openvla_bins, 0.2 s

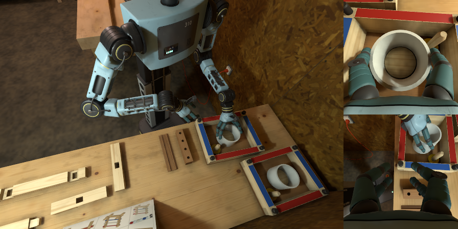R 112 -8 826, 61 23 76, 28 84 -47, 40, tips 18 -28 131, 19 28 131, -19 29 131, -19 -28 131. L 331 109 906, 16 94 30, -96 22 -17, 112, tips 19 67 131, 19 -69 130, -19 -65 131, -19 64 131. Base. Camera 906, 4 -50 -86

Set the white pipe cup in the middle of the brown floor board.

128 128 128 128 128 128 93 128 128 128 128 128 128 128 128 128 128 128 128 128 125 123 128 128 128 255 128 133 125 128 122 125 128 123 125 128 134 125 128 128 128
